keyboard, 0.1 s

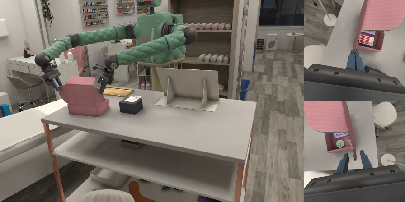R -630 487 1555, 43 89 -13, -31 1 -95, 35. L -335 487 1456, -43 89 15, 30 -1 95, 2. Base. Camera 671, -2 36 93, 100 4 0

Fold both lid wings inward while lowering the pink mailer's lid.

R> x35 L> x2
